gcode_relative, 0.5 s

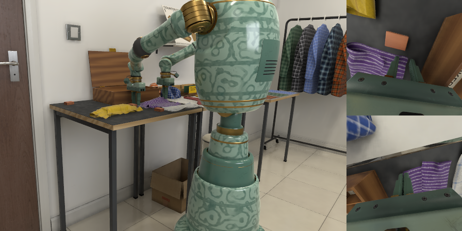R 542 -128 833, -1 0 -100, -100 0 1, 2. L 567 89 813, -2 0 -100, 100 -1 -2, 28. Base. Camera -597 1108 1094, 64 -74 -22, -75 -66 4

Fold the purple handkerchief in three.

T1 G91 G1 X-11.6 Y1.5 Z18.5 A3.4 B1.6 C0.1 S3.1
